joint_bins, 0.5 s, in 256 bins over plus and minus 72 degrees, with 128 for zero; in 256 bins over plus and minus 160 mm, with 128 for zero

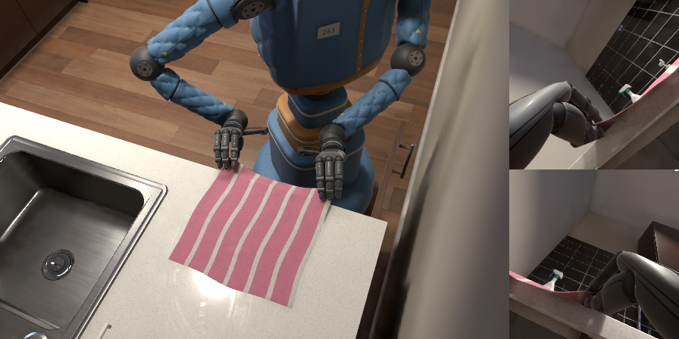R joints -16 68 -43 120 -90 -101 128, 357 -436 926, 90 -40 -16, 12 -12 99, 0, tips 17 36 124, 24 51 125, 6 53 125, -13 50 121. L joints 52 -17 -94 54 -77 -60 119, 537 -262 926, 86 -43 -26, -19 20 -96, 0, tips 17 -37 124, 24 -55 125, 6 -52 125, -13 -53 121. Torso joints 343. Camera 990 -549 1817, -55 15 -82, 38 92 -8

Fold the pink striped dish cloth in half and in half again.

128 126 127 127 127 128 128 0 129 138 125 128 123 126 128 124 127 128 128 128 127 128 128 128 126 128 128 1 129 121 126 127 133 127 128 132 127 128 130 128 128
